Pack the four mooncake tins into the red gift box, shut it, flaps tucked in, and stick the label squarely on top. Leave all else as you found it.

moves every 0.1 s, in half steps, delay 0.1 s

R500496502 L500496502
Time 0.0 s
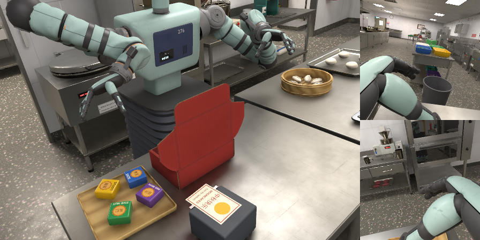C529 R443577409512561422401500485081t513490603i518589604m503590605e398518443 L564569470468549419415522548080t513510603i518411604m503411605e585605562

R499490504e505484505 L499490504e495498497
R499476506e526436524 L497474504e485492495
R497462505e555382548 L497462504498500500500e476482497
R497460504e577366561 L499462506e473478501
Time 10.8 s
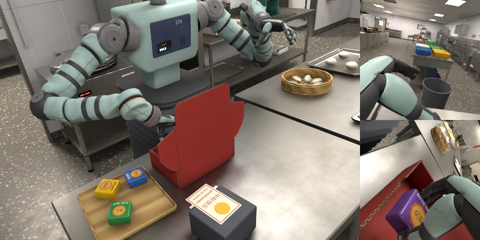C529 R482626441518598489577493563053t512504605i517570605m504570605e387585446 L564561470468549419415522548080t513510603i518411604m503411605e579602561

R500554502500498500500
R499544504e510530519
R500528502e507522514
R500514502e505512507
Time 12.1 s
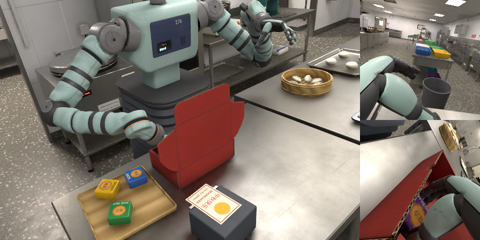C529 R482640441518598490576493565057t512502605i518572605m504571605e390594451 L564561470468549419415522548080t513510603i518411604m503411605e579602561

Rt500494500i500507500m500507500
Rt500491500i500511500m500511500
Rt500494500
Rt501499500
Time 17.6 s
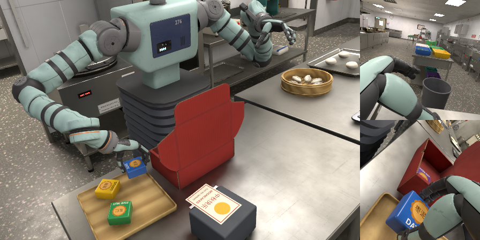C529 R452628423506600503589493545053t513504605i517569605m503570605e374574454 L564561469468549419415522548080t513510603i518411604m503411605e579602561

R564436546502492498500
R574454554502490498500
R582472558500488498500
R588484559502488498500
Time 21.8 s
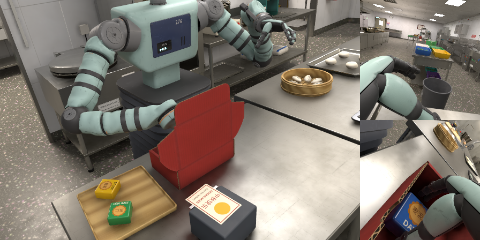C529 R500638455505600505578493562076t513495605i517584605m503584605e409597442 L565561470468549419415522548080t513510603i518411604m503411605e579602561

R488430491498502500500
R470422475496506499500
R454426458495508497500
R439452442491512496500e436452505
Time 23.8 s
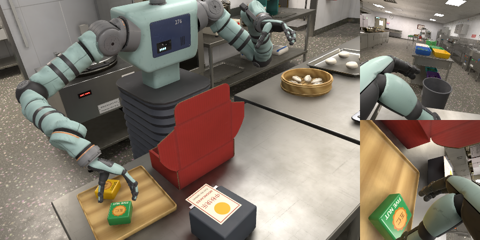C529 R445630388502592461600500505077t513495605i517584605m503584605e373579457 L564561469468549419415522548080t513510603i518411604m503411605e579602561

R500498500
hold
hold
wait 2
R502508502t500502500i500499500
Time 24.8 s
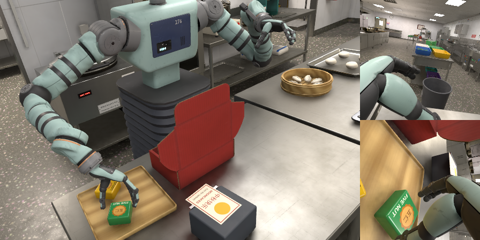C529 R445635387502592460600500504071t513499605i517581606m503583605e375582457 L564561470468549419415522548080t513510603i518411604m503411605e579602561

R499518504
R500508502i500502499
R502500502t500499499
hold
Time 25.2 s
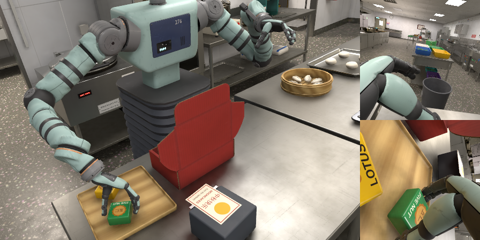C529 R444640387502592460600500504073t513496605i517582606m503582605e377586457 L564561469468549419415522548080t513510603i518411604m503411605e579602561

hold
Rt500501500i500498500m500498500
Rt500507500i500492500m500492500
Rt500512500i500488500m500488500
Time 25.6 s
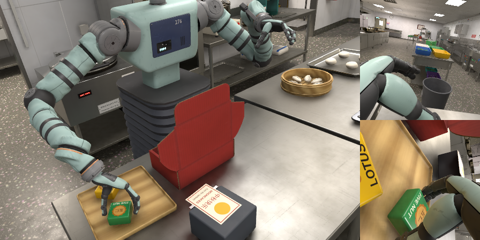C529 R445640387502592460600500504071t513497604i517581605m503581605e377586457 L564561469468549419415522548080t513510603i518411604m503411605e579602561

Rt500512500i500489500m500488500
Rt500511500i500489500m500489500
Rt500504500i500499500m500500499
Rt500513500i500495500m500498499
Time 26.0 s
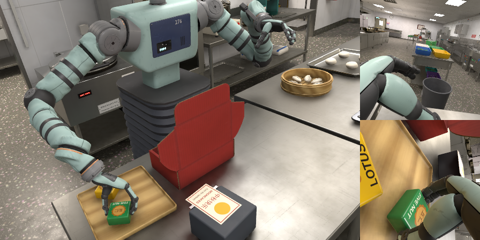C529 R445640387502592460600500504055t513504605i517571606m503571606e377586457 L564561469468549419415522548080t513510603i518411604m503411605e579602561

Rt501521498i500490499m500496498
Rt501522498i500488499m500493499
Ri500486499m500491499
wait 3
R500488502
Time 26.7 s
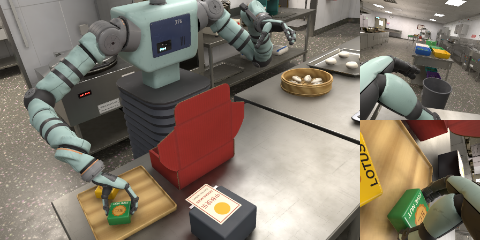C529 R445640387502592460600500504053t513506605i518571605m503572605e377586457 L564561469468549419415522548080t513510603i518411604m503411605e579602561

R501478504500498500500
R505456513500496500500
R514436523498494500500
R529440549500490500500
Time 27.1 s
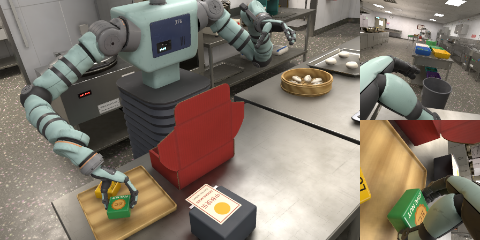C529 R445634389502592460600500506053t513506605i518571605m503572605e375583457 L564561469468549419415522548080t513510603i518411604m503411605e579602561

R544452573500484500500
R553462580500478500500
R559466580500474498500e504494493
R565464571500470498500e514498481
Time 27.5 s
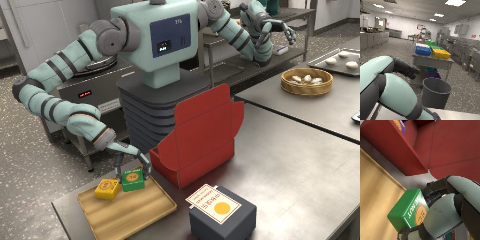C529 R456624404507591460598501520053t513506605i518571605m503572605e372575457 L564561470468549419415522548080t513510603i518411604m503411605e579602561

R572460564500468500500e525496466
R577472561500468500500
R581486562502470500500
R586488559502470500500
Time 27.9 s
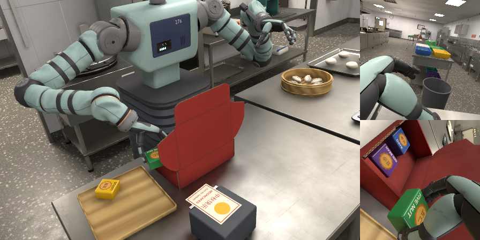C529 R474618419517592463590501544053t513506605i518571605m503572605e379576448 L564561469468549419415522547080t513510603i518411604m503411605e579602561

R587486551502470498500
R574500538500474498500
R556516526500480498500
R530520514e533536499
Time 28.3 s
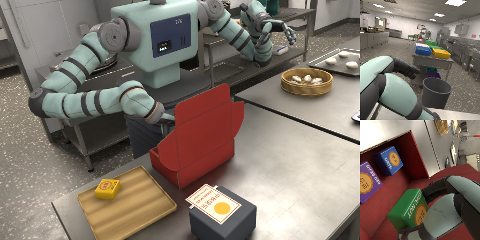C529 R489618427523592467581501559053t513506605i518571605m503572605e390581442 L565561469468549419415522548080t513510603i518411604m503411605e579602561

R509516508500496498500e513524505
R501508504e504510503
R500500502e504504501
hold
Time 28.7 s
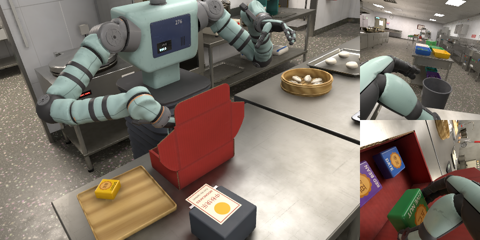C529 R492622428525592469579500562053t513506605i518571605m503572605e394586442 L564561470468549419415522548080t513510603i518411604m503411605e579602561

hold
R498514502
R498532502500498500500
R497548504
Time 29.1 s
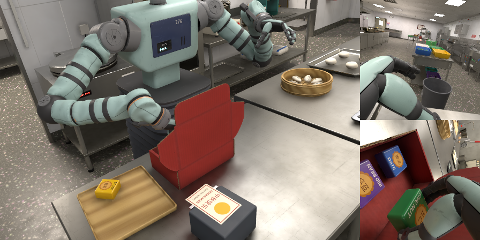C529 R492624428525592469579500562053t513506605i518571605m503572605e394587443 L565561470468549419415522548080t513510603i518411604m503411605e579602561

R497558504500498500500
R498552502
R499544504
R499528504
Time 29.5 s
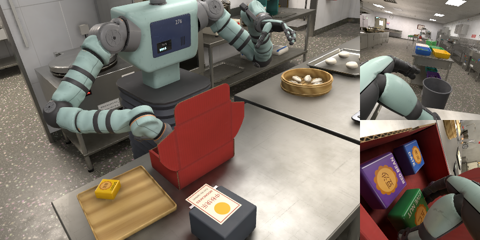C529 R491637428525592469578499563053t513506605i518571605m503572605e394593446 L564561470468549419415522548080t513510603i518411604m503411605e579602561

R500514502
R500504502
hold
hold
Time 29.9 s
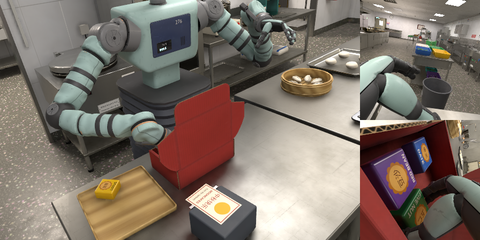C529 R491640428525592469578500563053t513506605i518571605m503572605e395595448 L565561470468549419415522548080t513510603i518411604m503411605e579602561

R500498502t500516498i499490499m501494499
Rt500506500i500497500m500498500
Rt500499500i500501500m500501500
Rt500499500i500501500
Rt500499500i500502500m500502500
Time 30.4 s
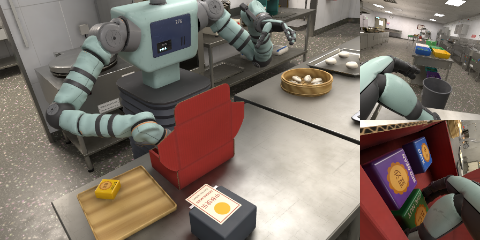C529 R491640428525592469578500563056t513504605i517573605m503573605e395595448 L565561470468549419415522548080t513510603i518411604m503411605e579602561

Rt500498500i500502500m500503500
Rt500495500i500506500m500506500
Rt500491500i500509500m500509500
Rt500493500i500508500
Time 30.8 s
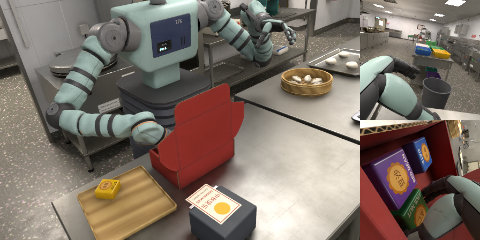C529 R491640428525592469578500563064t513501605i518577606m503577605e395595448 L564561470468549419415522548080t513510603i518411604m503411605e579602561

hold
R500494502
R500488502m500501500
R500478502
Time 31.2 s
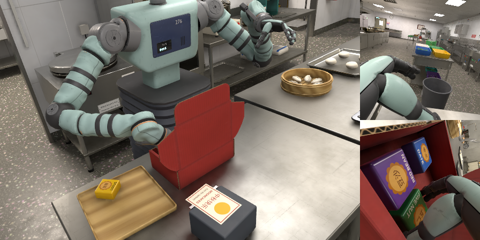C529 R491640428525592469578500563076t513495605i518584605m503583605e395595448 L565561470468549419415522548080t513510603i518411604m503411605e579602561

R497452504
R496428507500502500500e492468482
R488416518498510500500e480464488
R478420528498518498500e465462499
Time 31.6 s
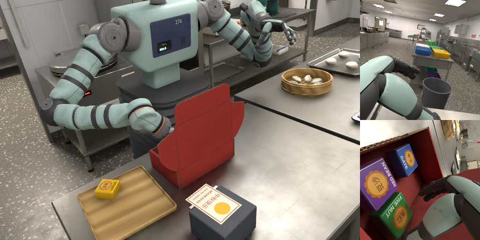C529 R491628429525592468579500561076t513495605i518584605m503584605e393590445 L565561469468549419415522548080t513510603i518411604m503411605e579602561

R459448522499526496500
R440478506498532498500
R424492480498534500500
R416494460500536500500e435464548
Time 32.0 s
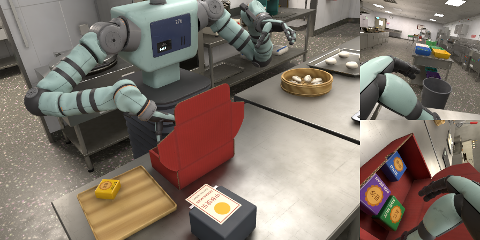C529 R480619431519591462590499543076t513495605i518584605m503584605e382582449 L564561470468549419415522548080t513510603i518411604m503411605e579602561

R409498454502536502500e438466552
R405502456502536502500e445470556
R403506465502536502500e450476563
R401514473503536505500e455486568
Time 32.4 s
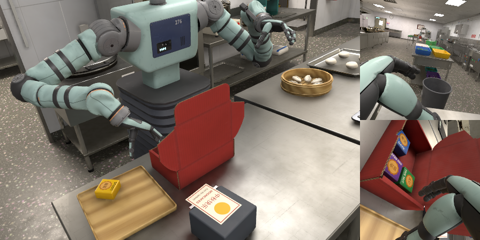C529 R457620421506591460599499514076t513495605i518584605m503584605e366573464 L564561469468549419415522548080t513510603i518411604m503411605e579602561

R401524473503536507500e466498564
R408532471500536508500
R423534469498530508500
R438532473498524508500
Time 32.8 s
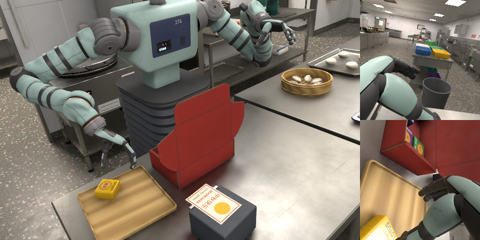C529 R438625415494592461600503491076t513495605i518584605m503584605e361573474 L564561470468549419415522548080t513510603i518411604m503411605e579602561

R461522482498518508500
R479510492499510504500
R490502498500504502500
hold
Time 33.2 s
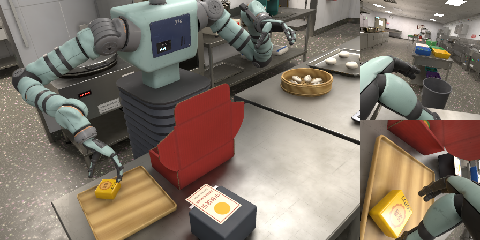C529 R431630411486592462598507481076t513495605i518584605m503584605e360575478 L564561469468549419415522548080t513510603i518411604m503411605e579602561

hold
hold
hold
R502510502t500502500i500499500m500499500
R502522502t500504501i500498501
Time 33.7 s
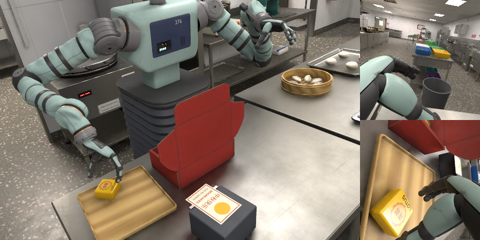C529 R430630411486591462598507481076t513495605i518584605m503584605e360575478 L564561469468549419415522548080t513510603i518411604m503411605e579602561

R500530502t500501500i500499500
R500536502t500503500i500498500m500499500
R500528502t500508501i500495500m500497500e511526504
R502518502t500499500i500501500m500499500
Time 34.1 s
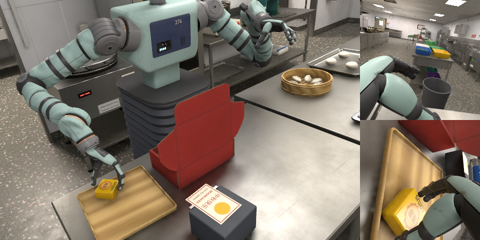C529 R431639411486591462598507480069t513500605i517580606m503582605e362581479 L564561469468549419415522548080t513510603i518411604m503411605e579602561

R502508502
R500500502m500501500
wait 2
Rt500500499i500499500m500498500
Rt500506500i500493500m500492500
Rt500510500i500490500m500488500
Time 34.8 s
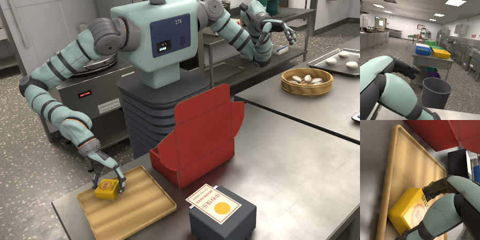C529 R431640411486591462598507481072t513497605i518582606m503582605e363582480 L564561470468549419415522548080t513510603i518411604m503411605e579602561

Rt500511500i500491499m500488500
Rt500510500i500491500m500488500
Rt500499500i500502500m500499500
Rt500507500i500499500m500498499
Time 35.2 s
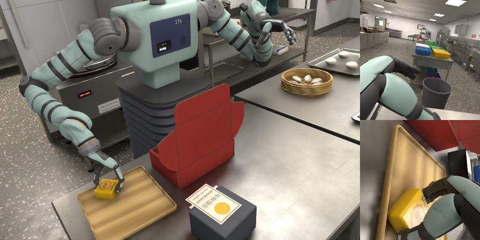C529 R431640411486591462598507481055t513504605i517572606m503571606e363582480 L564561470468549419415522548080t513510603i518411604m503411605e579602561

Rt500517499i500493499m500496498
Rt500522498i500488499m500493498
Rt500520498
Rt500521497i500487499m501490499
hold
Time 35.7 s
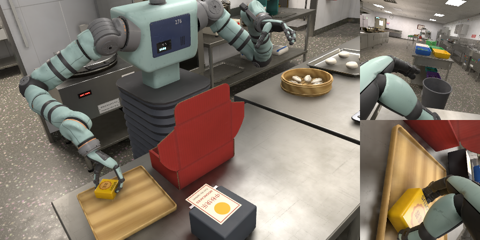C529 R431640411486591462598507481053t513506605i518572605m503572605e363582480 L564561469468549419415522548080t513510603i518411604m503411605e579602561

hold
R500490502
R502478502
R509456506500496500500
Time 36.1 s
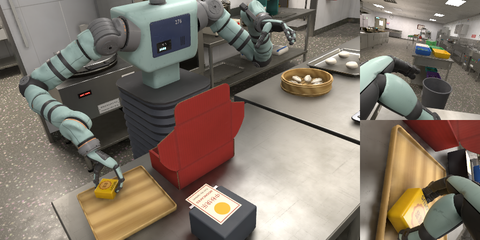C529 R431640411486591462598507481053t513506604i518572605m504571605e363582480 L564561470468549419415522548080t513510603i518411604m503411605e579602561

R520438510500494500500
R546440522500486502500
R571450531500478502500e516488454
R585460534502474500500t502521498
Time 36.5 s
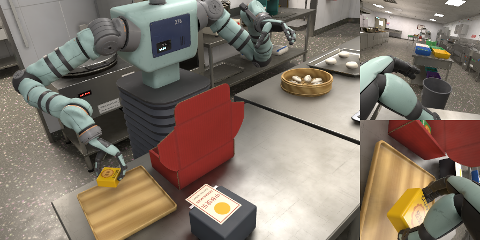C529 R436629413488591461599508486053t513506604i518572605m504571605e362575475 L564561470468549419415522548080t513510603i518411604m503411605e579602561

R591468535502472498500
R590468537501470496500
R589464535501468496500e542502437
R589470535501466496500e550510437
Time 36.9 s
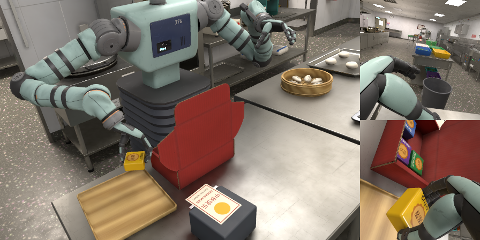C529 R456622420496592460599507507053t514506605i518572605m504571605e368574462 L564561469468549419415522548080t513510603i518411604m503411605e579602561

R590478537501466496500e560520439
R594488538500466498500e570534441
R594498538500466498500e580542447
R594498540500468500500e587544453
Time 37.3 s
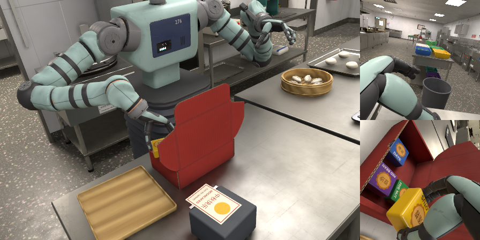C529 R476617428507592460595506532053t514506605i518572605m504571605e380578448 L564561470468549419415522547080t513510603i518411604m503411605e579602561

R593492542500470500500
R593488544500472500500
R589488543500476500500
R574504536498482498500
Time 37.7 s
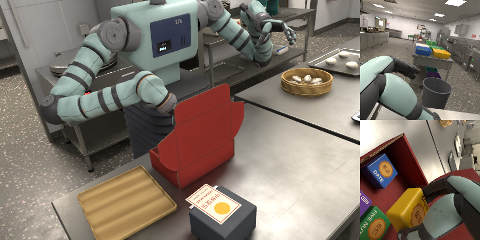C529 R497617436515592463585507552053t514506605i518572605m504571605e401586438 L564561469468549419415522547080t513510603i518411604m503411605e579602561

R553520528498486498500
R529522516500492500500e533528507
R509516508
R499508504
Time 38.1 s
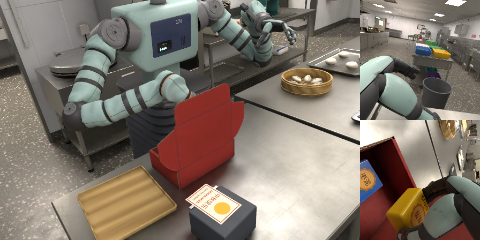C529 R510620442519591464579508561053t514506605i518572605m504571605e414592437 L565561470468549419415522548080t513510603i518411604m503411605e579602561

hold
hold
hold
R498514500500496500500
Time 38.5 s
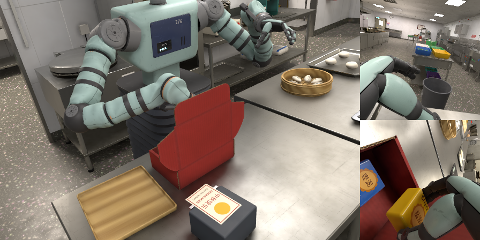C529 R510622442519591464579507561053t514506605i518572605m504571605e414593437 L565561470468549419415522548080t513510603i518411604m503411605e579602561

R498532500
R498548502500496500500
R498556502
R498552502
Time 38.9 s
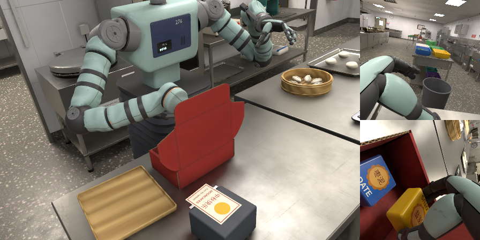C529 R510631442520592465577507563053t514506605i518572605m504571605e413596440 L565561470468549419415522548080t513510603i518411604m503411605e579602561

R498544502
R500530502
R500516502e504514511
hold
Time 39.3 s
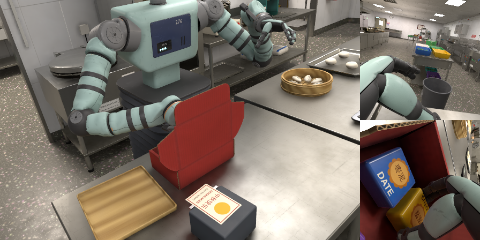C529 R510640442520592465577507563053t514506605i518572605m504571605e412601444 L565561470468549419415522548080t513510603i518411604m503411605e579602561

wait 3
Rt500511500i500494500m500495499
R500498502t499500500i500499500m500499500
Rt500499500i500501500m500501500
Rt500499500i500502500m500502500
Rt500499500i500503500m500503500
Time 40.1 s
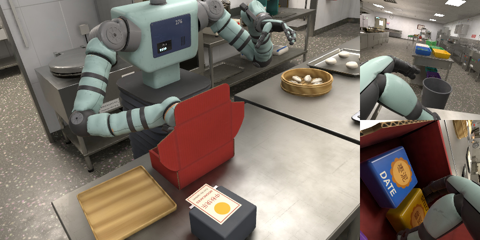C529 R510640442520592465577507563056t514504605i518572605m504572606e412602445 L565561470468549419415522548080t513510603i518411604m503411605e579602561

Rt500498500i500503500m500503500
Rt500493500i500508500m500508500
Rt499492500i500509500m500510500
hold
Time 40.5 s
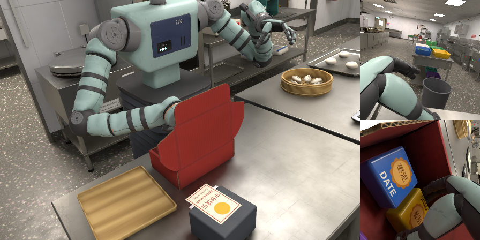C529 R510640442520592465577507563064t514501605i518577605m504576606e412602445 L565561470468549419415522548080t513510603i518411604m503411605e579602561

hold
R500492502
R499486504
R499470504m499501499
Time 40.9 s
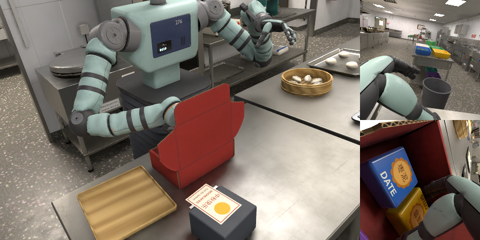C529 R510640442520592465577507563077t513495605i518584605m504583606e412602445 L565561470468549419415522548080t513510603i518411604m503411605e579602561

R500446502
R494428507m499502499
R488418516m500501500
R477424530m501500500
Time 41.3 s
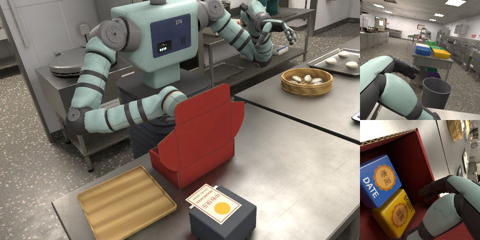C529 R509630442520591465577507563077t513495605i518584605m503584605e412597440 L565561470468549419415522548080t513510603i518411604m503411605e579602561

R462442547e477476491
R459460549m500499500e475486501
R467474538
R483486523
